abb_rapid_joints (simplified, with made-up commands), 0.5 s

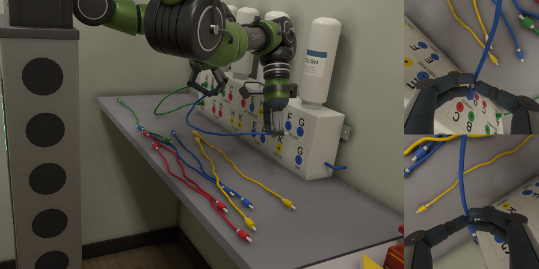R joints -28 -5 97 -22 -110 -38, 404 -89 128, 20 14 -97, 42 88 21, 3, tips 0 -13 129, 12 4 131, -12 11 131. L joints -8 -13 106 -26 -108 -40, 395 223 144, 29 -3 -96, -65 73 -22, 3, tips 0 13 128, 12 -4 131, -12 -11 131. Torso joints 821. Base. Camera -191 -803 436, 46 82 -34, 89 -46 9
T_ROB_R: MoveAbsJ [-28.1,-5.1,96.9,-22.1,-110.1,-37.6], v10, fine, tool0;
T_ROB_R: g_MoveTo 3.2;
T_ROB_R: Set_thumb [0.0,-13.1,128.6];
T_ROB_R: Set_index [11.5,3.6,130.9];
T_ROB_R: Set_middle [-11.5,10.8,130.9];
T_ROB_L: MoveAbsJ [-8.2,-12.6,106.4,-25.7,-108.3,-40.3], v10, fine, tool0;
T_ROB_L: g_MoveTo 2.8;
T_ROB_L: Set_thumb [0.0,12.7,128.4];
T_ROB_L: Set_index [11.5,-3.6,130.5];
T_ROB_L: Set_middle [-11.5,-10.8,130.6];
Set_torso [821.4];
Set_base [0.0,0.0,0.0];

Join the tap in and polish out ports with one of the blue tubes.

T_ROB_R: MoveAbsJ [-31.0,6.3,71.0,-33.1,-98.2,-46.5], v300, fine, tool0;
T_ROB_R: g_MoveTo 0.0;
T_ROB_R: Set_thumb [0.0,-4.6,123.6];
T_ROB_R: Set_index [11.5,-3.9,125.9];
T_ROB_R: Set_middle [-11.5,3.3,126.9];
T_ROB_L: MoveAbsJ [-19.9,-15.4,109.4,-22.6,-108.2,-33.7], v150, fine, tool0;
T_ROB_L: g_MoveTo 0.0;
T_ROB_L: Set_thumb [0.0,7.6,125.4];
T_ROB_L: Set_index [11.5,1.2,127.6];
T_ROB_L: Set_middle [-11.5,-5.9,128.4];
Set_base [0.0,0.1,0.0];
